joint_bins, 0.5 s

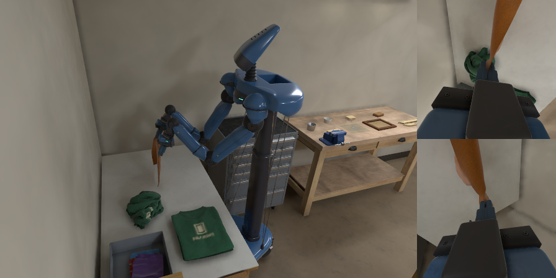R joints 10 22 117 4 -113 -98, 581 -291 290, 45 -2 -89, 89 1 45, 2. L joints -31 33 101 -12 -113 -64, 580 -41 297, 39 -2 -92, -92 -2 -39, 6. Torso joints 748. Base. Camera 669 1450 1206, -23 -85 -48, -97 25 3

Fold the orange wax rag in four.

137 103 153 135 130 124 9 112 107 159 111 127 130 13 128 128 128 128
